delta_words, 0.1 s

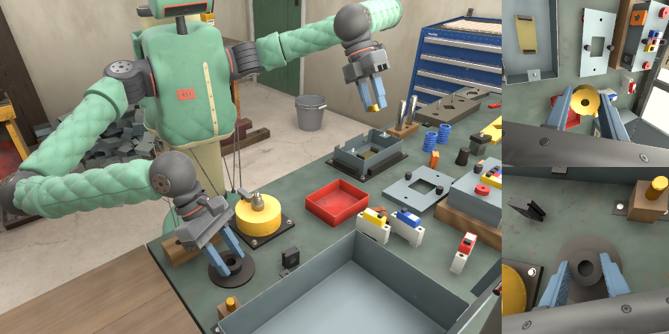R -71 516 461, 45 85 -28, -52 0 -85, 40. L 289 338 785, 25 86 -45, 38 -51 -77, 35. Base. Camera 539, -3 54 84, 100 6 0

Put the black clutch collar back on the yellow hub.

R up 3 close 40 L right 0 close 10 B500500500
